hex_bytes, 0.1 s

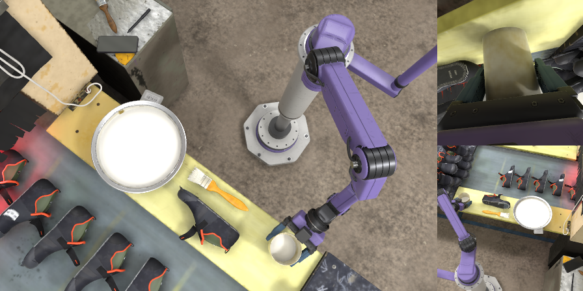R 177 1050 -63, -62 54 -56, 67 0 -74, 86. Camera 1108, -1 97 23, 100 1 0

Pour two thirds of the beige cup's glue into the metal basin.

80080080080080080028A
